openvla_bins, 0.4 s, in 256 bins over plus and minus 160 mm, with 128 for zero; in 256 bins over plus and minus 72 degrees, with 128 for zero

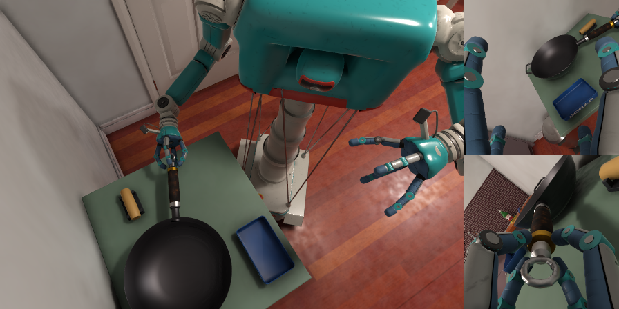R -188 30 883, 16 89 -42, 10 41 91, 31, tips 0 -23 123, 23 0 123, 0 22 123, -22 0 123. L 272 41 550, -90 40 17, -34 -90 28, 126, tips 0 73 123, 73 0 123, 0 -73 123, -73 0 123. Camera 881, 1 -43 -90

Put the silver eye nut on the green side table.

128 128 128 134 164 111 64 128 128 128 128 128 128 128 128 128 128 128 128 128 128 128 128 128 128 255 128 128 128 128 128 128 128 128 128 128 128 128
